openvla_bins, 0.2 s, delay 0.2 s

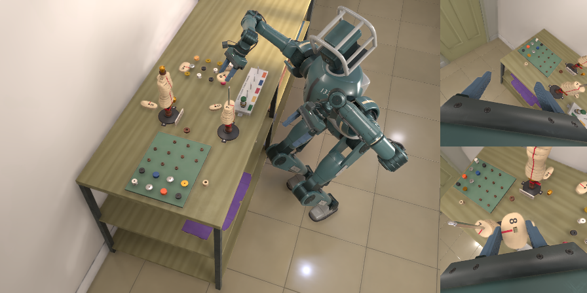R 22 -329 1937, -51 71 48, -45 -70 56, 50. L 263 -48 1559, -70 58 41, -27 -75 60, 91. Base. Camera 1585, 0 -62 -78

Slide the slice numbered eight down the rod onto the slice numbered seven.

131 129 106 129 110 105 93 128 128 128 128 128 128 212 128 128 128
